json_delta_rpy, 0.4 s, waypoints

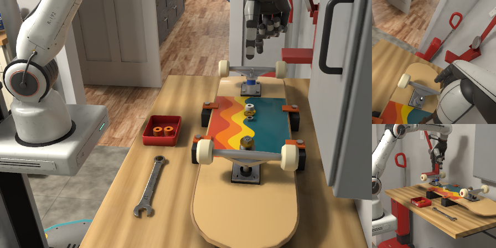R 653 193 190, -5 -21 -98, 20 96 -22, 83, tips 22 -5 177, 22 136 180, 9 62 106, -14 57 94, -30 55 85. Base. Camera 647 -902 573, -16 85 -50, 99 16 -4

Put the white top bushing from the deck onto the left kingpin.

{"arm": {"position": {"x": -3.2, "y": -30.6, "z": -8.9}, "rotation": {"roll": 3.4, "pitch": -3.0, "yaw": -24.3}, "grip": 0.43, "thumb": {"thumb_x": -0.7, "thumb_y": 20.1, "thumb_z": 0.3}, "index": {"index_x": -0.8, "index_y": -12.0, "index_z": -1.6}, "middle": {"middle_x": 0.0, "middle_y": 0.0, "middle_z": -0.1}, "ring": {"ring_x": -0.1, "ring_y": 0.2, "ring_z": 0.0}, "little": {"little_x": 0.3, "little_y": -0.1, "little_z": -0.1}}}
